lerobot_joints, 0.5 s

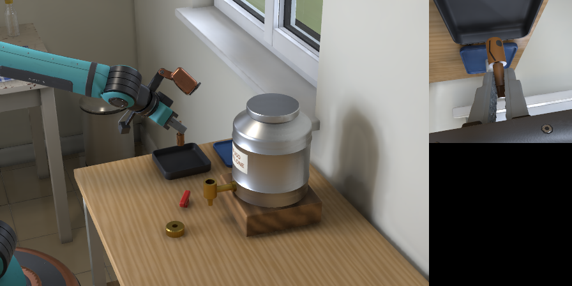R joints -2 -18 122 37 43 -56, 587 114 969, 55 44 -71, -62 79 0, 11. Camera 767 -1520 1843, -5 87 -49, 100 5 -1
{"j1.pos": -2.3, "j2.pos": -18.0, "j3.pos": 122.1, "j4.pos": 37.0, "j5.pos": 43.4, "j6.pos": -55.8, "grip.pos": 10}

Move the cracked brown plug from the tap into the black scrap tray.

{"j1.pos": -3.4, "j2.pos": -17.9, "j3.pos": 125.4, "j4.pos": 38.7, "j5.pos": 39.6, "j6.pos": -57.2, "grip.pos": 0}
